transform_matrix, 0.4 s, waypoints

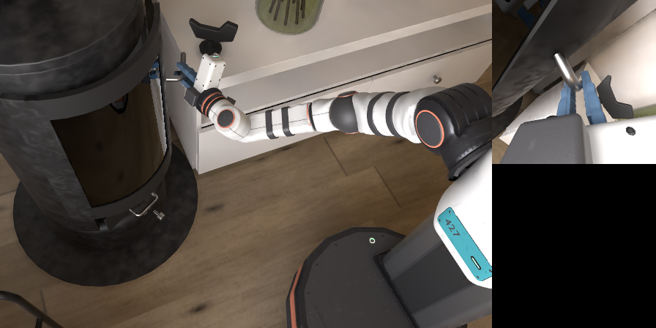R 352 -665 641, 25 -96 -15, -36 -23 90, 14. Camera 589 57 1530, -28 -42 -87, -91 40 10
matrix: 0.900 -0.360 0.248 0.352 0.171 -0.232 -0.958 -0.665 0.402 0.904 -0.147 0.641; gripper: 0.014

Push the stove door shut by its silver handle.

matrix: 0.881 -0.335 0.333 0.366 0.253 -0.262 -0.931 -0.701 0.399 0.905 -0.146 0.640; gripper: 0.000
